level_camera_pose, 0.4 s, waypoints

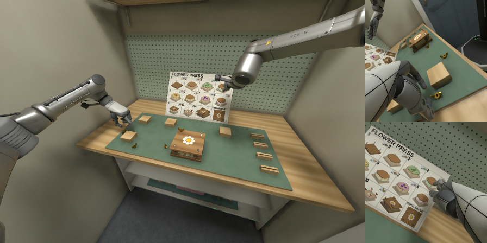R 218 265 587, -4 97 22, 27 -20 94, 37, tips 31 105 101, 28 155 104, 5 162 115, -19 156 106. L -323 408 549, 2 100 0, -99 1 17, 12, tips 16 -30 122, 18 -71 124, 7 -47 80, -11 -44 71. Base. Head 1 34. Camera 452, 0 56 83, 100 0 0
R555566397496597522527480594037t500500500i500500500m500500500r500500500 L419602387502600500401501517012t500500500i500500500m500500500r500500500 B500500500 E500500

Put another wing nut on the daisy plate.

R555566397495598522527480594038m500503495 L419604387500600500401500517010t500497500i500503500m500500499
